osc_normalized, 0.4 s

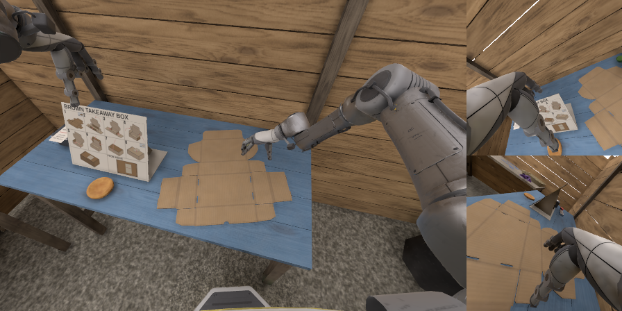R 690 -136 98, -3 14 -99, 29 95 12, 104, tips 9 -10 133, 25 112 135, 6 113 135, -11 113 131. L 587 333 509, 0 0 -100, -100 0 0, 73, tips 9 10 133, 17 -112 134, 7 -47 80, -11 -43 71. Base. Camera 134 -2 764, 64 -3 -76, -5 -100 0

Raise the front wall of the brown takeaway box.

[0.000, 0.000, 0.000, 0.000, 0.000, 0.000, -1.00, 0.000, 0.000, 0.000, 0.000, 0.000, 0.000, 0.000, 0.000, 0.000, 0.000, 0.000, 0.000, 0.182, -0.125, -0.274, -0.063, 0.044, -0.029, -0.42, 0.000, 0.000, 0.000, 0.000, 0.000, 0.000, 0.000, 0.000, 0.000, 0.000, 0.000, 0.000, 0.000, 0.000, 0.000]
